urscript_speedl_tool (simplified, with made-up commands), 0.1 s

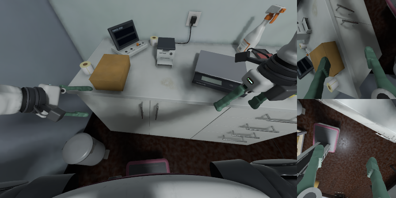R 271 267 168, 0 100 0, 100 0 7, 100. L -235 314 213, 44 76 48, -17 60 -78, 82. Camera 423, 0 81 58, 100 0 0

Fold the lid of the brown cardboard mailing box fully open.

right: speedl(in_tool([0.000, 0.000, 0.000, 0.00, 0.00, 0.00]), a=5)
right: rq_move(0)
left: speedl(in_tool([-0.003, -0.048, 0.039, 0.40, 0.08, -0.60]), a=5)
left: rq_move(46)
